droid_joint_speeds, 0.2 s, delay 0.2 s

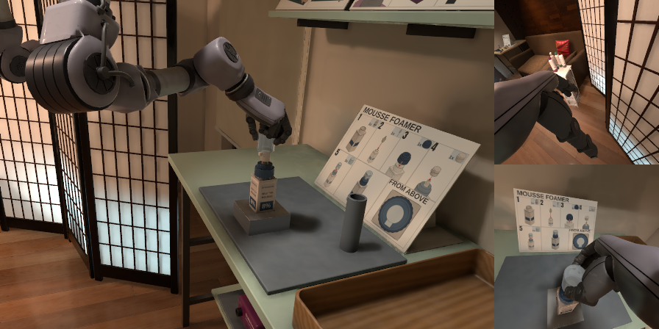R joints -35 15 126 -22 -63 91, 312 -381 242, 35 16 -92, 41 -91 0, 34, tips 15 21 124, 23 70 126, 5 70 125, -12 43 56, -28 40 51. L joints 3 7 117 -35 -106 95, 410 415 344, 34 7 -94, 21 -98 0, 96, tips 15 12 123, 26 -105 124, 5 -106 125, -16 -106 122, -40 -102 103. Torso joints 716. Base. Camera -448 -784 495, 80 48 -36, 53 -85 6

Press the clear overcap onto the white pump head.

[0.04, -0.06, -0.21, -0.07, 0.16, 0.05, 0.80, 0.000, 0.000, 0.000, 0.000, 0.000, 0.000, 0.000, 0.000, 0.000, 0.000, 0.000, 0.000, 0.000, 0.000, 0.000, 0.00, 0.00, 0.00, 0.00, 0.00, 0.00, 0.00, 0.000, 0.000, 0.000, 0.000, 0.000, 0.000, 0.000, 0.000, 0.000, 0.000, 0.000, 0.000, 0.000, 0.000, 0.000, 0.000, 0.000, 0.000, 0.00]
